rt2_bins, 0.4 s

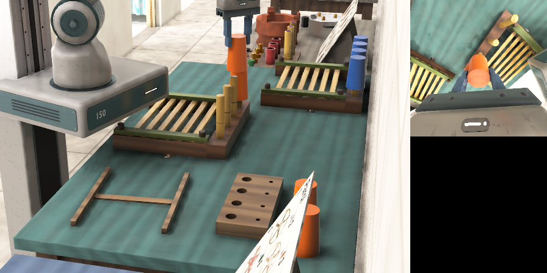R 289 374 1042, 0 0 -100, -51 -86 0, 48. Base. Camera 1192 -1211 1542, -49 78 -40, 84 54 0

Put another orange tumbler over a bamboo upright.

0 124 127 119 128 128 128 157 128 128 128
